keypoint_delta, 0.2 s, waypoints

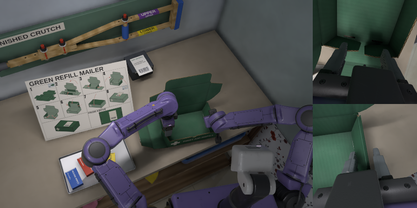R 350 1255 694, 8 83 55, 94 -25 23, 35. L 128 1228 629, 7 100 4, 24 2 -97, 72. Base. Camera 2110, 6 85 52, 100 -7 0

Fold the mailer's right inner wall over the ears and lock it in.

R498503500509496508500496505 L500512500499500496499500505 B500500500
